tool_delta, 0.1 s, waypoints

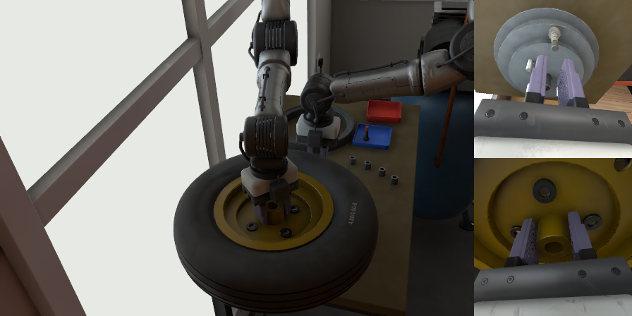R 8 620 671, 0 100 0, 90 0 43, 38. L 136 685 925, 0 100 0, 94 0 -34, 18. Camera 837, -6 59 81, 100 10 0

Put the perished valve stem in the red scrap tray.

R499499496500499500462 L498500500
